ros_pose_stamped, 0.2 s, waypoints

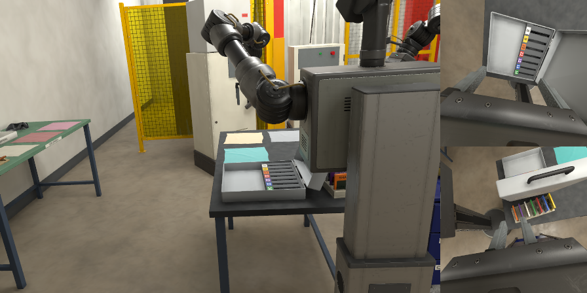R 420 -190 459, 0 58 -82, 100 1 0, 29. L 557 301 391, 0 0 -100, 0 -100 0, 110. Base. Camera -895 366 662, 95 6 -31, 4 -100 -6
right_pose: {position: {x: 0.4195, y: -0.1900, z: 0.4591}, orientation: {x: -0.671, y: -0.677, z: -0.214, w: 0.214}}
right_gripper: {position: 0.0290}
left_pose: {position: {x: 0.5565, y: 0.3012, z: 0.3907}, orientation: {x: 1.000, y: 0.000, z: 0.000, w: 0.000}}
left_gripper: {position: 0.1100}
base: {forward: 0.0000, left: 0.0000, turn_left: 0.000}

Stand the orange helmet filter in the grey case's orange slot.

right_pose: {position: {x: 0.4179, y: -0.1891, z: 0.4140}, orientation: {x: -0.662, y: -0.686, z: -0.210, w: 0.217}}
left_pose: {position: {x: 0.5570, y: 0.3009, z: 0.3904}, orientation: {x: 1.000, y: 0.000, z: 0.000, w: 0.000}}
